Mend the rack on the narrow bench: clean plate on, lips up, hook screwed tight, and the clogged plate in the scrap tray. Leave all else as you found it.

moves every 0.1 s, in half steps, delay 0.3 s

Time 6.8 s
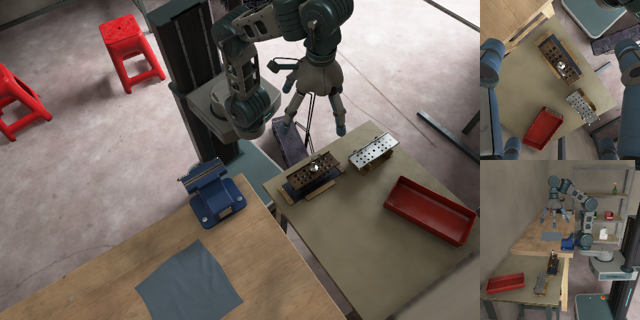C558 R530653372500600500580500560160t500407658i593500658m500593658r407500658e486625416

hold
hold
hold
hold
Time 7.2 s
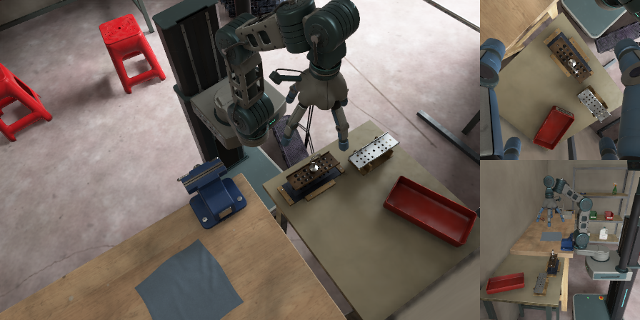C558 R531653368500600500581500559160t500407658i593500658m500593658r407500658e488625412

hold
hold
hold
hold
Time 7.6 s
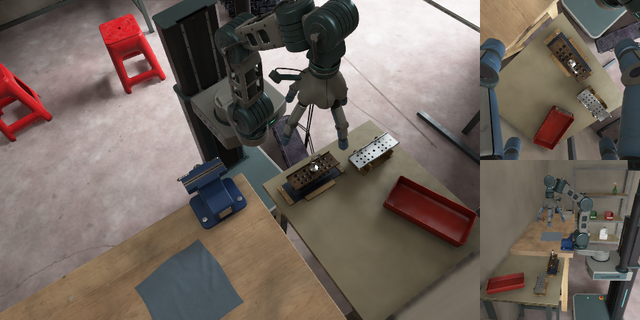C558 R530653368500600500581500559160t500407658i593500658m500593658r407500658e488625412

R502514503500522500500t500506500i494500500m500494500r506500500 B500500500
R506530506500544500500t500512500i488500500m500488500r512500500
R510542508500564500500t500512500
R511548510500574500500t500511499i489500499m500489499r511500499
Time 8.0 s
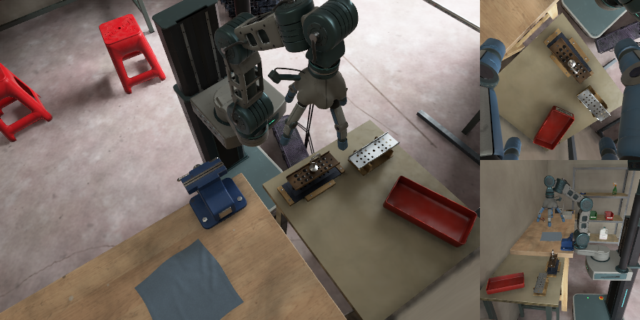C558 R530654368500600500584500554160t500408658i592500658m500592658r408500658e487625413

R512552512500580500500t500511500i489500500m500489500r511500500
R510552513500582500500t500511500i489500500m500489500r511500500
R510552513500582500500t500512500i488500500m500488500r512500500
R511552510500580500500t500512500i489500500m500489500r511500500
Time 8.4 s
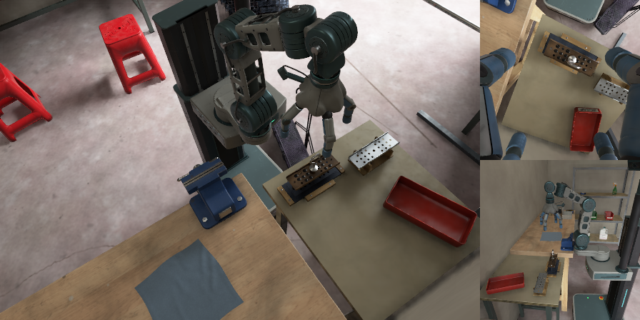C558 R532664370500600500600500506135t500424657i578500658m500578658r422500658e487626419

R511552510500580500500t500512500i489500500m500489500r511500500
R511552510498582501500t500512500i489500500m500489500r511500500
R510552513498582501500t500512500i489500500m500489500r511500500
R512552512500582500500t500512500i488500500m500488500r512500500
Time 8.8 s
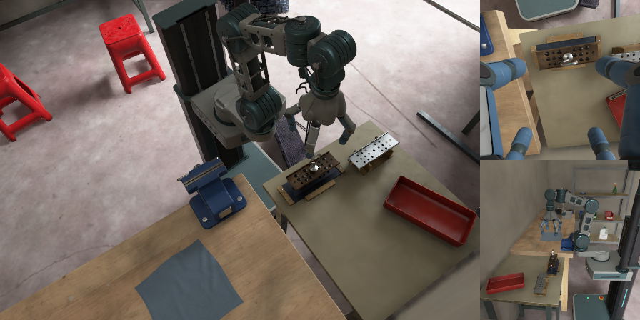C558 R535675372500600500586500449107t500439658i565500658m500565658r435500658e489626425

R511552510499582498500t500512500i488500500m500488500r512500500
R511552510500580500500t500512500i488500500m500488500r512500500
R510552513500580500500t500512500i488500500m500488500r512500500
R509552511500578500500t500513500i487500500m500487500r513500500
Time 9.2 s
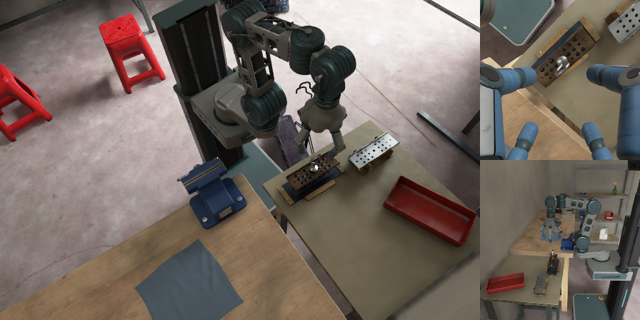C558 R537686374500600500542500409079t500453658i551500658m500551658r449500658e492627430

R508542509497564499500t500512500i487500500m500487500r513500500
R506530506499548498500t500506500i487500500m500487500r513500500
R504516502500528500500t500503499i495500499m500495499r505500499
R501506502t500513495i482500493m500482493r518500493
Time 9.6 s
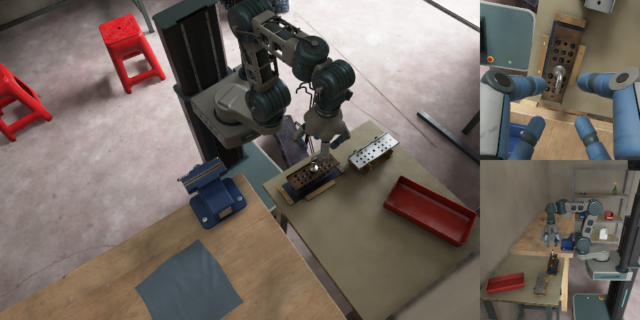C558 R539697376500600500489500401049t500469658i537500658m500537658r463500658e495627434

R501500502500502500500t500504499i494500498m500494498r506500498
Rt500509496i485500494m500485494r515500494
R499500498t500494502i505500503m500505503r495500503
Rt500494502
